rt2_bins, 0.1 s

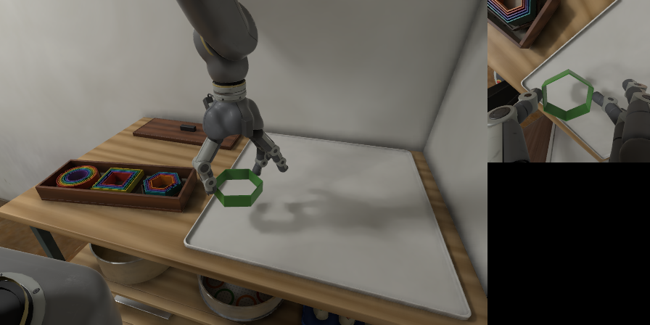R 482 -135 119, 2 -2 -100, 71 -71 3, 92, tips 0 -61 176, 30 103 172, 0 54 178, -30 105 171. Base. Camera 15 -272 458, 82 21 -53, 24 -97 -2

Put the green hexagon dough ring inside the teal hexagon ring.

0 133 146 128 128 127 123 126 128 128 128 128 128 128 128 128 128 128 128 128 128 128 128
